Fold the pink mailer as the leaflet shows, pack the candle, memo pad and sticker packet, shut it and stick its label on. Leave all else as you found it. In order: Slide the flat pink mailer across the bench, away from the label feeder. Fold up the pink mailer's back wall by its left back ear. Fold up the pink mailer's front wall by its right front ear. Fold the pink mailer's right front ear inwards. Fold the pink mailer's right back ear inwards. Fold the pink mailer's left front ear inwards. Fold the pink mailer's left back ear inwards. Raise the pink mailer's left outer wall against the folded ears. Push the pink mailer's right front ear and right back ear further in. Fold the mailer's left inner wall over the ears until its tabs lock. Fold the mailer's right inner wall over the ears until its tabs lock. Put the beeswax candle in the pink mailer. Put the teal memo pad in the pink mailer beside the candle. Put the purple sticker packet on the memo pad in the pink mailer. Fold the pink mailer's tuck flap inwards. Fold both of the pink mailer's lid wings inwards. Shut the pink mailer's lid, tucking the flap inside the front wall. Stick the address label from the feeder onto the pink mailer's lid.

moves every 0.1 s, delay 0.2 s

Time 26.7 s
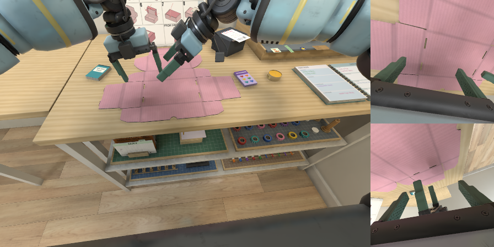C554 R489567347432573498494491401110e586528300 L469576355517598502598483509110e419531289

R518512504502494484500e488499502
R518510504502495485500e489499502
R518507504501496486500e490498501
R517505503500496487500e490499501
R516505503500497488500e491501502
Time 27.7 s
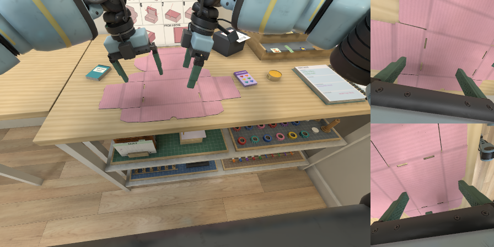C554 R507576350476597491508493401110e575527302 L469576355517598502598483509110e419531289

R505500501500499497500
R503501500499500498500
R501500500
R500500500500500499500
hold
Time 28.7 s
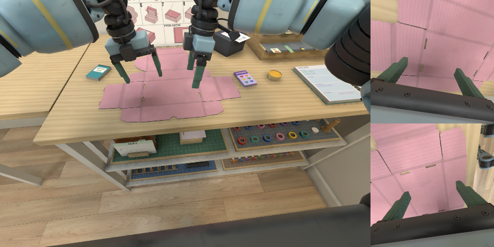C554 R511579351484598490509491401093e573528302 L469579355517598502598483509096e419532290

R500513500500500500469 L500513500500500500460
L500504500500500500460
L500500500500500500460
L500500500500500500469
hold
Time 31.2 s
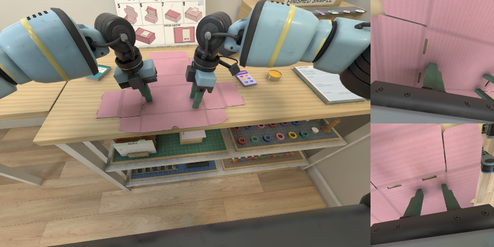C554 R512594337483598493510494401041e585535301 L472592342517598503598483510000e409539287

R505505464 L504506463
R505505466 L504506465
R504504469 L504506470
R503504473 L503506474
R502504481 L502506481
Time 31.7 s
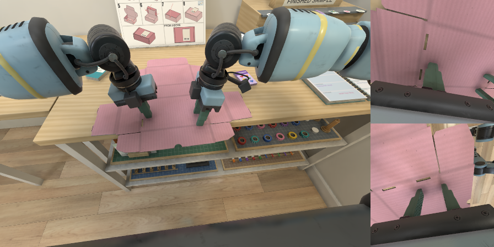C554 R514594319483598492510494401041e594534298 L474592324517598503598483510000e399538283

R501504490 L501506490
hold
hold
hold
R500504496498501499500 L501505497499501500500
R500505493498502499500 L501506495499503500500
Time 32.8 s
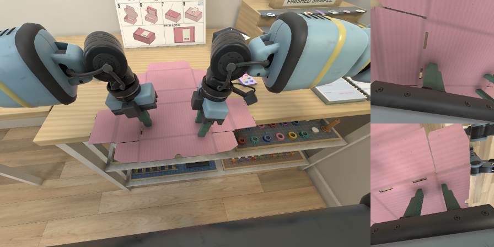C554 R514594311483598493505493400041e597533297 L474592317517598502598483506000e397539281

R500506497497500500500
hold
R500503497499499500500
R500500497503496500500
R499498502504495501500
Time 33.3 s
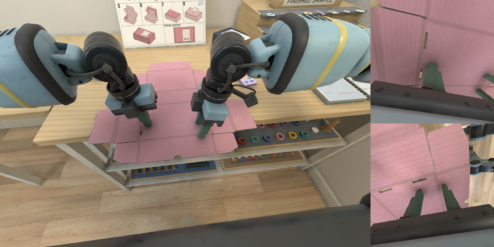C554 R514594310483598493504493400041e598533296 L474593317517598502598483505000e396539281

R498498512
R498501513 L499498499498498499500
R499506507 L497482500496494498500
R500507502 L493472504493486496540
R500508500 L488475507489477493540
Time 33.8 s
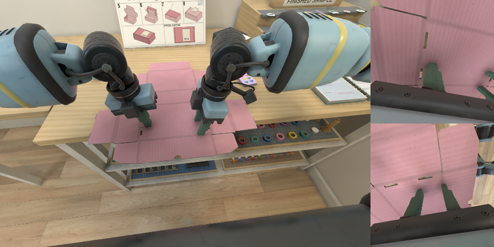C554 R514593313482598496509498400040e597533296 L474592317518598501598482506000e396539281

R500509500 L485484510486471491540
L484488512485469490539
L484489512485468490500e485502489
L484489512485468490500e485500488
R501509500501500500500 L484488513485468490500
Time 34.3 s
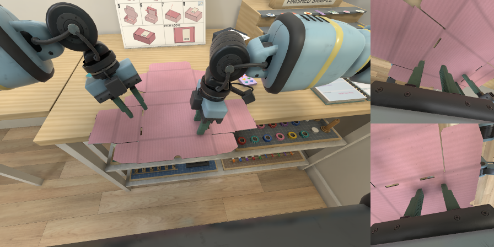C554 R514594313482598497509499400040e597534297 L468581321533594491583476551042e391538278

R501509500504500500500 L484488514486468490500
R501509500507500500500 L484489514486467490500
R501509500508500501500 L483488514485468490500
R501508500507500501500 L484490514483470491500
R501508500507500501500 L486493515481471491500
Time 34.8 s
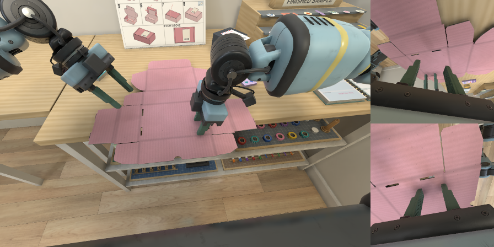C554 R514594313482598504509506401040e598533296 L459574328556583493532486594052e383539271

R501508500508500501500e501499499 L489499515478475493500e500501500
R501508500508500500500e501498499 L491504515473479494500e508500508
R501507500507500500500e500501500 L494507514470482493500
R501507500507500501500e501500499 L495509515468483493500
R501507500505500501500e501501500 L496510515467484494500
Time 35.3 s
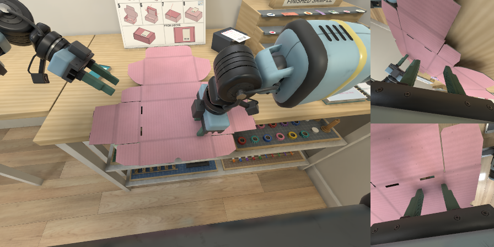C554 R514594313480596520509522403040e600531295 L452571335570571494482525595052e381540270

R501506500502500500500 L496508515468484494500
L496511515469484494500
L496506515472485494500
L498513511476488495500
L500516507485492496500e515510509
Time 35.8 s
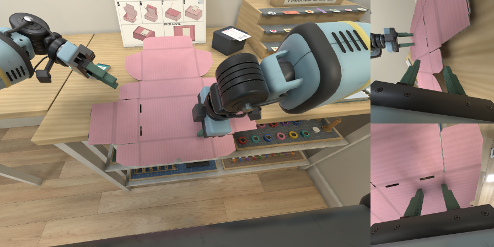C554 R514593313480594529509531405040e600529294 L450574343582553479464577553052e393545279

L501514504493496498500e509506504
hold
L500503500499500500500
hold
hold
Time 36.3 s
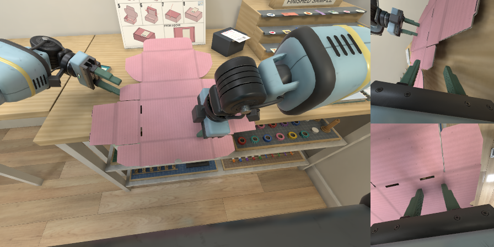C554 R514595313479594529509531405040e600530295 L449581347588542477464589527052e400551283

hold
L500500501
L501500502
L501501502
hold
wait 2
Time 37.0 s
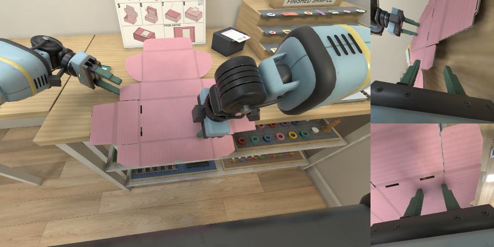C554 R514594313480594529509531405040e600530295 L450581347588542477464589527052e400551283

L511501498
L522501494
L524501493499499501500
L521501494
L516501496
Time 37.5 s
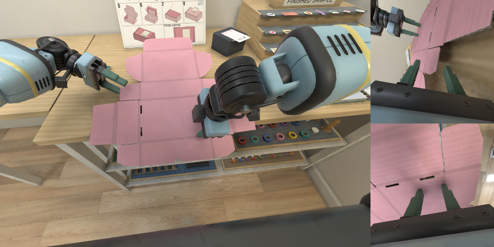C554 R514594313480594529509531405040e600530295 L456581345588543477463589526052e399551282

L512501497500500500460
L507499498500500500460
L502497499500500500460
L500497500500500500466
hold
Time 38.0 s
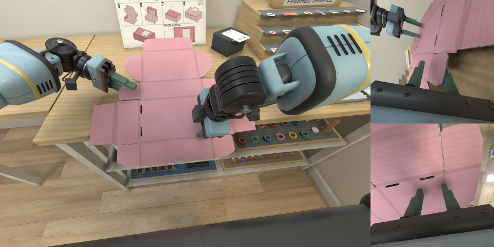C554 R514594313480594529509531405040e600530295 L462581343587543477463589526027e396551281

L500500501
R502503500 L500500501501500500500
R507488495498499501500 L500501500507499502500
R514471491497497502522 L500502499514498505500
R521467492496493504500 L500502497518498506500
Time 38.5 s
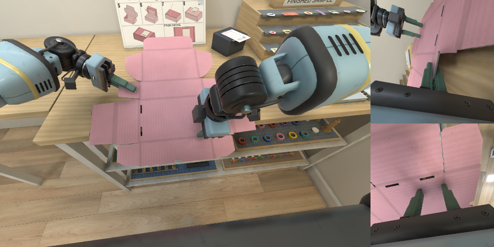C554 R514594312480594528509530405040e600530294 L462581343587544478462588527002e396550280

R526475496494490507500 L500503497518499505500
R529482499493488509500 L501505498518500504500
R531485500493487509500 L501505498519501503500
R530487500494486509500 L500505497520502502500
R527488500496487509500 L500504496519502501500
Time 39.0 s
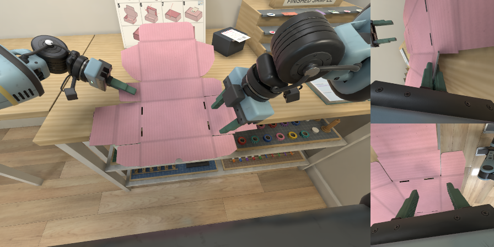C554 R527580309464592515521523405062e618529283 L462581341584554497455573552002e386548274

R520492501501488507500 L500505496518504500500
R513497501507489505500 L500505496518506499500e492506491
R507500501512489504500 L499505497518507498500
R504501501514490504500 L500503497517509498500
R502502501515491505500 L500502497517509499500
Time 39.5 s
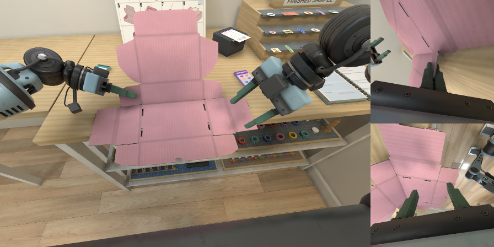C554 R539576309450586507539530413062e632535269 L463583339585551510461551577002e379551267

R502502501515491505500e513504482 L500502496517509500500
R503502500515491505500 L500501496517510501500
R503502500515491505500 L500501496517510501500
R503502500515491504500 L500502496516510502500
R502501500515491504500 L500502496516510502500
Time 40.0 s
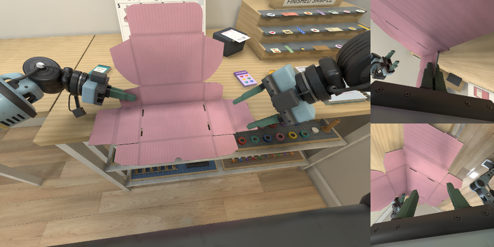C554 R540577309440577521550556434062e638539260 L463583338589544511476524594002e377557264

R502501500515490505500 L500502497516510502500
R503501500515491505500 L500502497516510503500
R503501500515491505500 L501501497516510504500
R502501499515491505500 L501501497515510505500
R502501500515491505500 L501501497515511506500
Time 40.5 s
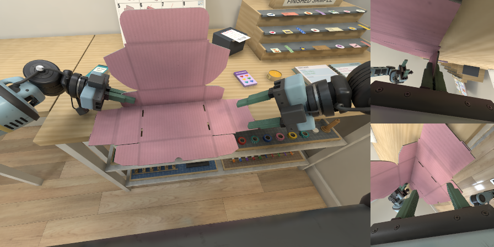C554 R541577309430565531554576463062e643542250 L462584336590542508494494600002e377561263

R503501500515491504500 L501502497516510506500e500495502
R503501499516491504500 L501502497516510506500
R503501499515491504500 L500501497515510506500
R502501499509495503500 L501500498515509507500
L501502497516508507500
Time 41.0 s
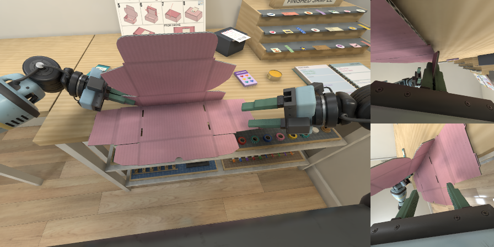C554 R543578309420549534551586497062e645544242 L463584334588547504515465593002e378560264

L501502497516507507500
L500502497516506508500
L501502497516506508500
L501502497516506508500
L501502497516506508500
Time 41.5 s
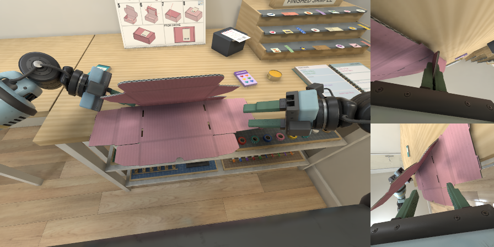C554 R543578308418546534549587502062e646545240 L463584332583556507533442575002e377559263

L501502497514505507500
L500501499502501501500
L499501502490497496500
L499500503485494494500
L499499504484493493500e503500504
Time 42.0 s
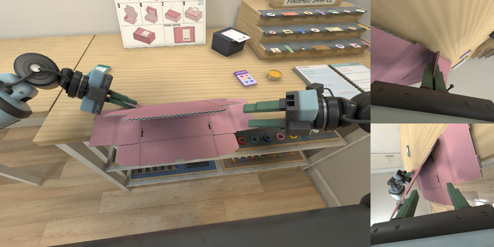C554 R543578308418546534549587502062e646545240 L464585331579560512541434563002e376558262

L499499504484493493500
L499498504485493494500
L499499504485493495500
L499500504485492495500
L499500503486490496500
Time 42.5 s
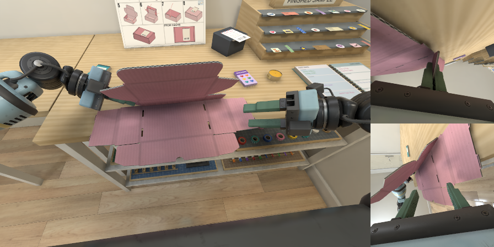C554 R543577308418546534550587502062e646545240 L463584333585552504525452584002e378559264

L500500503486489496500
L499500503486489496500
L499500503486490497500
L499500503486490497500
L499500503486490497526
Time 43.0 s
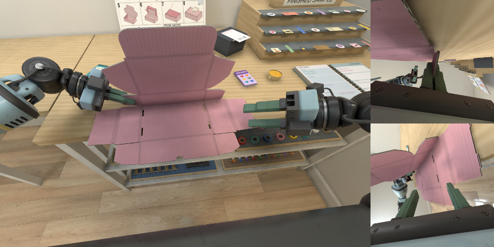C554 R543577308418546534550587502062e646545240 L463584335589545506505477597002e378561263

L499500503485490497500
L499500503485490498500e499494501
L500500503484491499500
L499499503485492499500
L491496503491495499500
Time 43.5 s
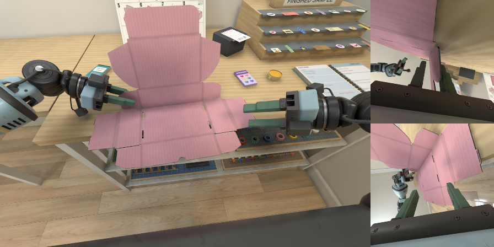C554 R543578308418546534550587502062e646545240 L462584336590543510486506599028e377560263

L482491502
L478488501
L477486501
L474482501
L473480501
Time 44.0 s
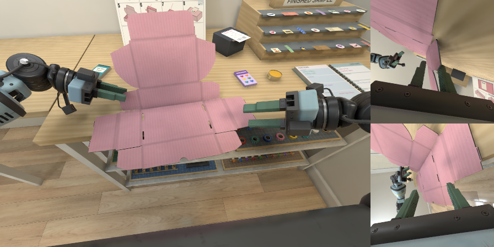C554 R543578308418546534550587502062e646545240 L455580338589543511480517597028e375557261

L482486500
hold
hold
hold
hold
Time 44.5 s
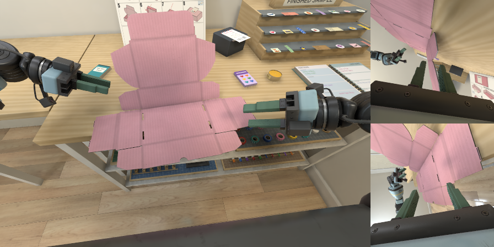C554 R543578308418546534550587502062e646545240 L446573338589544511480517597028e373554259

B491498500
B476495500
B464493500
B462493500
B471495500
B487498500
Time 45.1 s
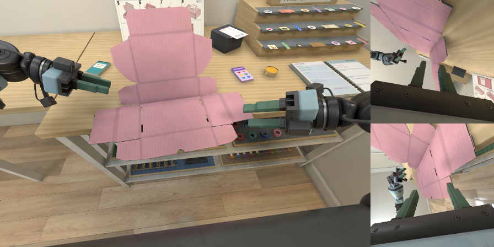C554 R543578308418546534550587502062e646545240 L446573338589543510481517597028e373554259

R499502504
hold
hold
hold
L500499500
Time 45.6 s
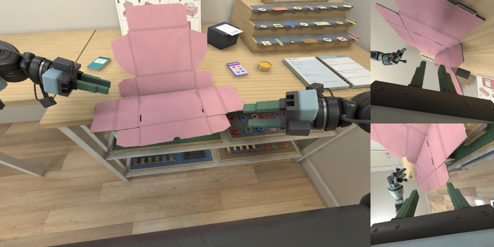C554 R543578308418546534550587502062e646545239 L446573338589544511480517597028e373554259

hold
hold
hold
R497519503501496500500 L508498498508506510540
R494537506502493500500 L517496496517513521540
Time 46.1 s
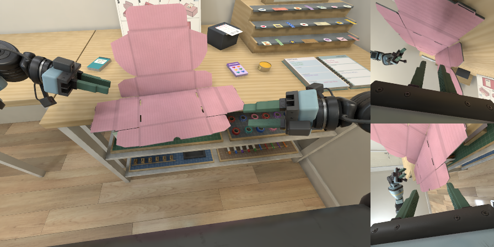C554 R543578309418546534550587502062e646545240 L446573338589544511480517597028e373554259

R493539506502494500500 L520495496520515525533
R494530504 L518496496519515525500
R496516502500499499500 L517495496519515525500
R498505500 L518494497519515524500
R500501500500500500500 L518495498518517524500
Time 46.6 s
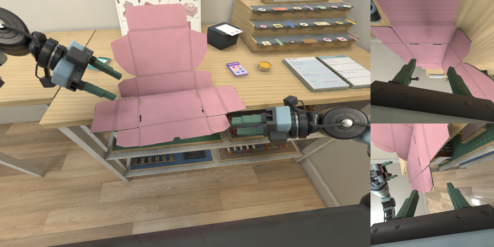C554 R540593311415545528549587508062e643549247 L455571336569571510504482598069e376546265

L518496499517518523495e518476516
L519500500513521521500
L520504501508525520500
L520507502505527520500
L520506503505528520500
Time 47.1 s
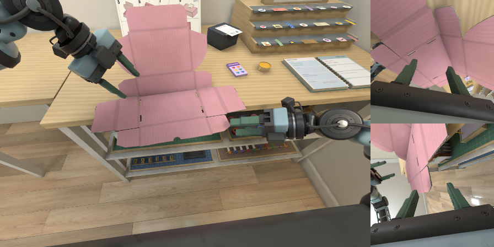C554 R540594311415545528549587508062e643550248 L465570335539590517550464579064e386534273

L520507503505528520500
L520507503505527520500
L519507503504525519500
L517510503504523517500
L512516502503517512500e521498507
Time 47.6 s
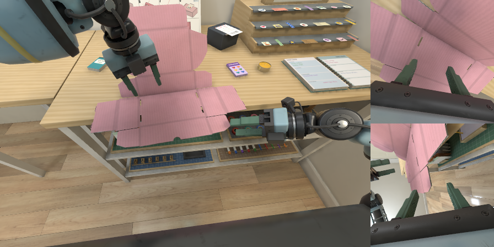C554 R540594311416545528549587508062e643550248 L476574336510599514591486538064e406529285

L506523501502509506500e512503504
L502529501501503503500
L501529500
L500518500
L500506499500500499500
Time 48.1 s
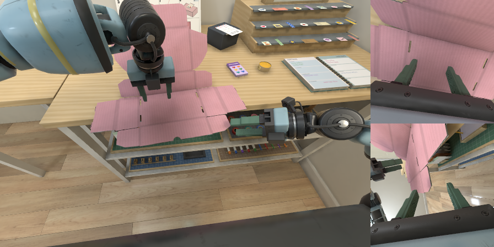C554 R540594311416545528549587508062e643550248 L481585337496598517599501517064e416529288

hold
L500500500
R498500501 L500501501
R488500503 L500507500
R478500505 L500512500
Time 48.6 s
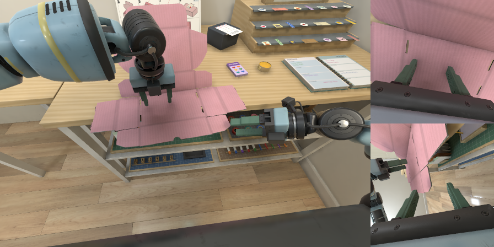C554 R540594311416545528549587508062e643550248 L481588337497598517599500517064e416531289

R474499506 L499511500
R476499505e488498524 L500507500
R481499504e489497520 L500504499
R487499504500500500460e492497514
R493497502500500500460
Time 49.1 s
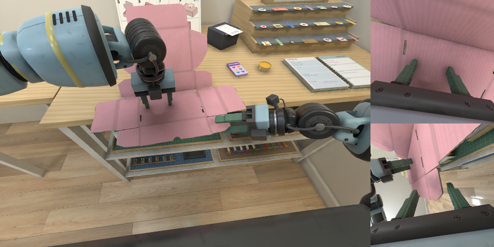C554 R528594314416545528549587508062e639550259 L481592337498598518599499517064e416533289

R498493500500500500460
R500495499500500500460
hold
R500500501 L500500500
L500497500
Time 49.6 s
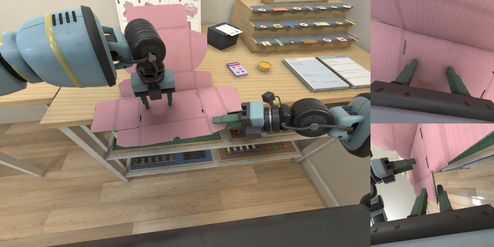C554 R526592315416545528549587508022e637549262 L481592337498598518599499517064e416533289

R499500500500501500500 L500496501500501501500
R498500499500502500500 L500498503500503500500
R497500498500503500500 L500500504500504500500
R496500498500504500500 L499500505500504500500
R497500498500504500500 L500500505500503500500
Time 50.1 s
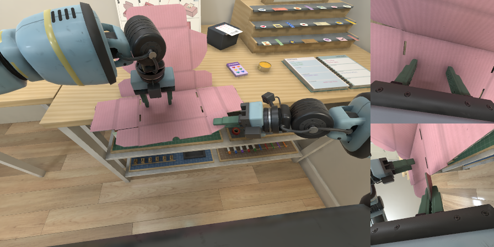C554 R525592315416545530550587507002e637549262 L481591338498598517599500514064e416533289

R498500499499503500500 L500500504500503500500
R499498501492502500500e497493505 L500502502
R499496503485501499500 L500504500
R500495504482501498500 L499504500
R500494504481501499500
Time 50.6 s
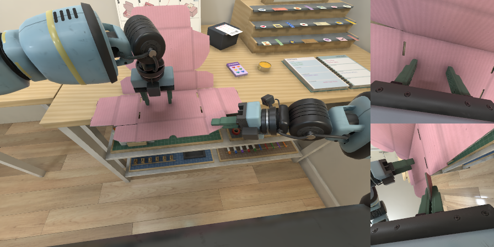C554 R524591314418548531549587497002e636549263 L481592340498598518600500509064e416534289

R500494504481501500500
R500495503481501500500
R500496504481502500500
R499497504481503501500
R499497504481504502500
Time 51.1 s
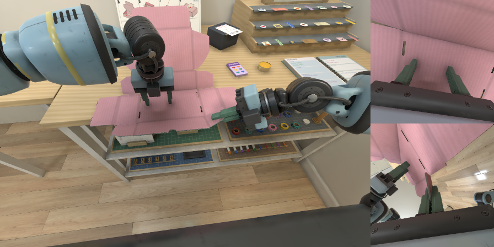C554 R524588316418556513550580467002e633546268 L481592340499598518600499509064e416534289

R500497505481504502500e493499508
R500498505481504501500e495497507
R500498505482504501500
R500498504482506502500
R500498504482507502500
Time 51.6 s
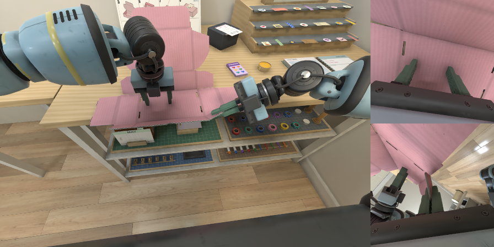C554 R524586318416554498544565438002e630546272 L481592340499598518600499509064e416534289

R500499504482508502500
R500499504483508502500
R500500504483508501500
R500500504483508501500
R500500504483509500500
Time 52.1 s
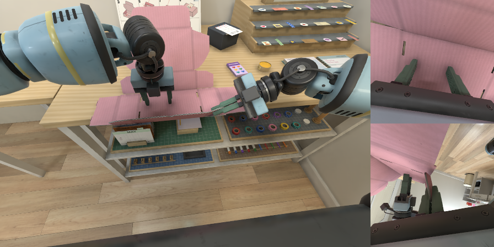C554 R524585320412547492531543416002e628548274 L481592340499598518600499509064e416534289

R500500504482509499500e499494502
R500500505482509499500
R500500504483509498500
R500500504484509498500
R500500504484509497500
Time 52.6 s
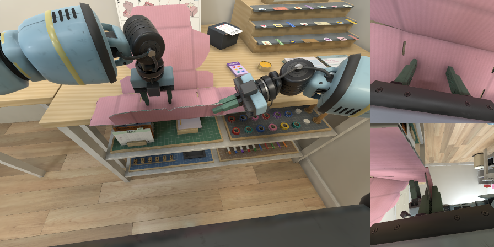C554 R524585322410542491516514402002e628547275 L481591340499598518600499509064e416534289

R500500504484509496500
R500501504484510495500
R500501503484510494500
R500501503484510494500
R500501503484510494500
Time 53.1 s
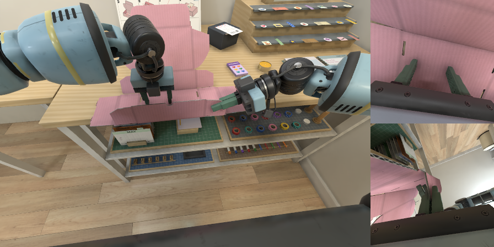C554 R524585324410544495498483401002e627545276 L481591340499598518600499509064e416534289

R500501503485509494500e494484505
R500501503484508494500
R500501503484508493500
R499502503484508492500
R499501503484506492500
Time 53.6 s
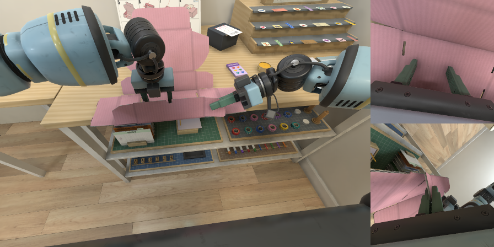C554 R523586326413550496478456413002e625540278 L481592340499598518600499509065e416534289

R499502503483506492500
R499502503483506491500
R499501503483505491500
R499501503486504493500
R500501500497500498500
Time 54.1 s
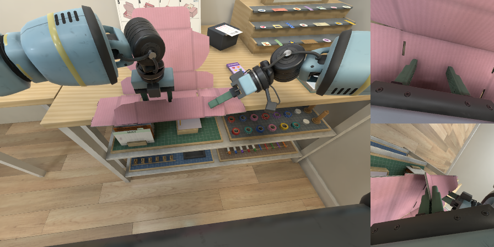C554 R523587328420559491461436434002e620533282 L481592340499598518600499509065e416534289

R500500498508496503500
R501499497513494505500
R501498496514493506500e510506493
R501499496514493506500
R501499496514493506500
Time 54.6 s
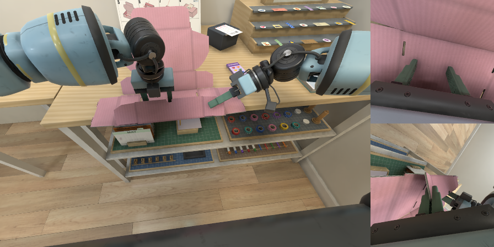C554 R523587328418557493464440429002e620533282 L480592340499598518600499509064e416534289

R501498496514493506500
R501498496514492505500
R501499497513491504500 L500502500
R501500498513490504500
R501500498513490504500
